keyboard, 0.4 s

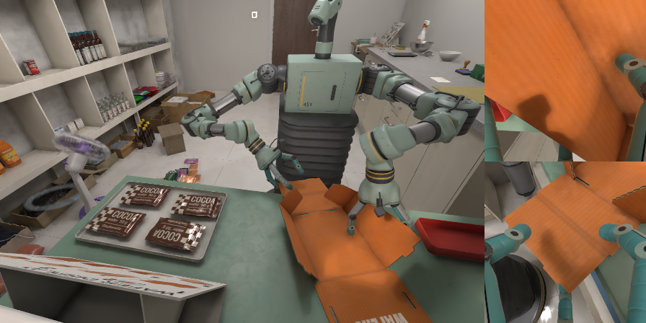R 150 498 603, 67 60 -44, -73 42 -53, 89, tips 0 -52 146, 45 26 146, -45 26 147. L 352 497 409, 18 97 -16, -98 17 -9, 129, tips 0 71 147, 63 -37 147, -63 -36 147. Base. Camera 527, -2 56 83, 100 3 0

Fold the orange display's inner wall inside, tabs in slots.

R> s1 L> w3 k1 q2 z2 thumb 0 3 0
